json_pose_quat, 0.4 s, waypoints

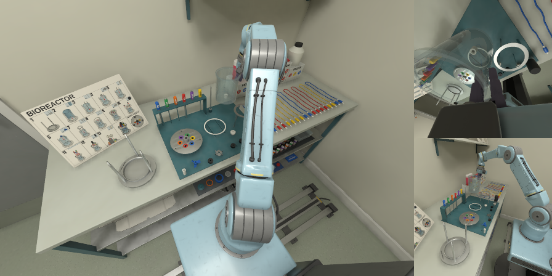R 608 -320 266, 11 14 -98, -55 -82 -18, 10. Base. Camera 8 150 710, 56 -28 -78, -45 -89 0
{"arm": {"position": [0.608, -0.320, 0.266], "rotation": [0.083, -0.953, 0.291, -0.030], "gripper": 0.010}, "base": [0.000, 0.000, 0.000]}

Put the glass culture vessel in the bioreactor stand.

{"arm": {"position": [0.540, -0.184, 0.291], "rotation": [0.090, -0.987, 0.132, -0.019], "gripper": 0.000}}
